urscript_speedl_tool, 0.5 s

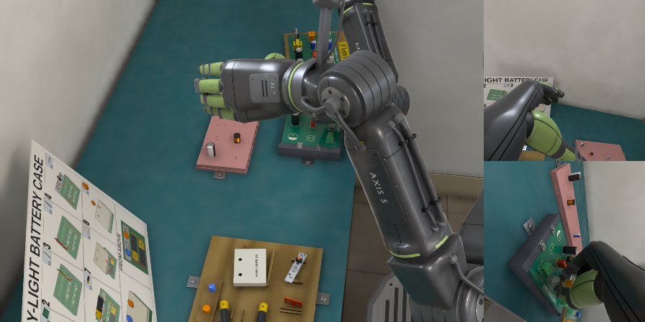R 141 972 1081, 13 75 65, -98 0 19, 0, tips 15 35 125, 17 55 126, 7 45 63, -10 43 56, -22 42 51. L -20 560 726, -6 55 83, 100 -1 8, 96, tips 15 12 123, 21 -106 124, 4 -106 125, -13 -107 122, -28 -104 102. Base. Camera 1022, -4 71 70, 100 5 0

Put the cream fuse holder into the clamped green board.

speedl(in_tool([0.006, 0.001, 0.008, -0.10, 0.01, 0.09]), a=5) # right
rq_move(255) # right
set_thumb([0.000, 0.000, 0.000]) # right
set_index([0.000, 0.000, 0.000]) # right
set_middle([0.000, 0.000, 0.000]) # right
set_ring([0.000, 0.000, 0.000]) # right
set_little([0.000, 0.000, 0.000]) # right
speedl(in_tool([0.000, 0.000, 0.000, 0.00, 0.00, 0.00]), a=5) # left
rq_move(0) # left
set_thumb([0.000, 0.000, 0.000]) # left
set_index([0.000, 0.000, 0.000]) # left
set_middle([0.000, 0.000, 0.000]) # left
set_ring([0.000, 0.000, 0.000]) # left
set_little([0.000, 0.000, 0.000]) # left
set_base([0.000, 0.000, 0.000])
